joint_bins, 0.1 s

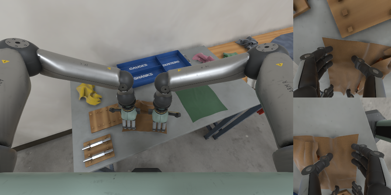R joints 88 20 -113 109 -68 -9 4, 416 -67 32, -1 0 -100, -100 9 1, 48, tips 0 -34 145, 23 32 147, 0 32 147, -23 32 147. L joints 91 21 -117 109 -65 -7 -10, 428 85 30, -2 0 -100, 99 -10 -2, 48, tips 0 34 145, 23 -32 147, 0 -32 147, -23 -32 147. Torso joints 821. Base. Head 0 54. Camera 129 0 678, 58 0 -81, 0 -100 0

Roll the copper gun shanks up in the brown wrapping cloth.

127 128 128 128 128 127 128 101 128 128 128 128 128 128 128 128 128 128 128 128 127 128 128 129 128 127 129 100 128 128 128 128 128 128 128 128 128 128 128 128 128 128 128 128 128 128
